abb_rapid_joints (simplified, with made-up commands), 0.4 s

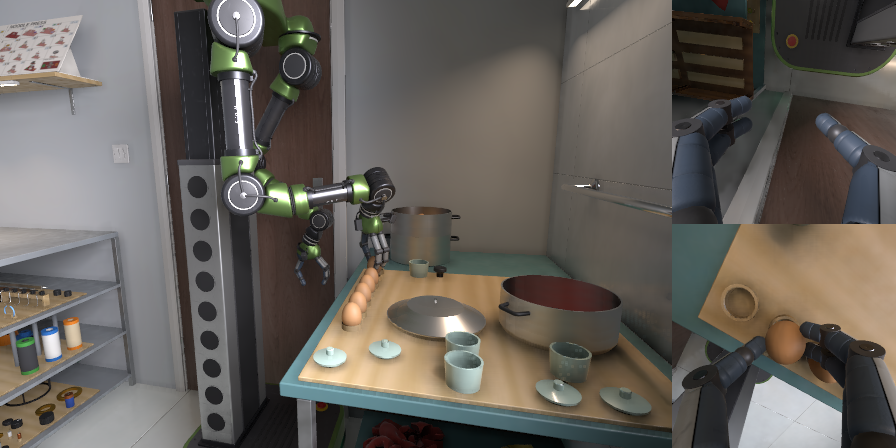R joints -26 -7 105 39 -99 80, 364 -6 863, 12 5 -99, 63 -77 4, 33, tips 0 -25 145, 12 24 147, -12 26 147. L joints -2 -40 101 1 -92 1, 107 219 711, 15 0 -99, -99 0 -15, 64, tips 0 41 145, 12 -40 146, -12 -40 146. Torso joints 714. Base. Camera 506 -1052 1163, -23 96 -18, 97 23 -1
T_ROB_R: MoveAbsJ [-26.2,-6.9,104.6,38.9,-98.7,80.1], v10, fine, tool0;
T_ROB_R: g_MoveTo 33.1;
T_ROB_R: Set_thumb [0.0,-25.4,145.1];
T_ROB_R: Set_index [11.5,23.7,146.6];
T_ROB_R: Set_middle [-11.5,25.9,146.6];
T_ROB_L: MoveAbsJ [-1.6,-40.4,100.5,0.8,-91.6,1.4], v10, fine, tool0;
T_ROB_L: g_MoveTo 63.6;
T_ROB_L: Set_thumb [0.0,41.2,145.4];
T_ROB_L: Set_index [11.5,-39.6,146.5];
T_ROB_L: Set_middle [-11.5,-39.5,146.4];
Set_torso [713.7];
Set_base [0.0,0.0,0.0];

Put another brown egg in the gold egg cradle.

T_ROB_R: MoveAbsJ [-31.6,3.4,110.5,40.2,-105.9,97.1], v300, fine, tool0;
T_ROB_R: g_MoveTo 18.2;
T_ROB_R: Set_thumb [0.0,-16.6,142.7];
T_ROB_R: Set_index [11.5,17.0,144.9];
T_ROB_R: Set_middle [-11.5,18.2,144.9];
T_ROB_L: MoveAbsJ [-1.4,-40.4,100.5,0.7,-91.6,1.3], v10, fine, tool0;
T_ROB_L: g_MoveTo 64.1;
T_ROB_L: Set_thumb [0.0,41.4,145.4];
T_ROB_L: Set_index [11.5,-39.8,146.3];
T_ROB_L: Set_middle [-11.5,-39.7,146.3];
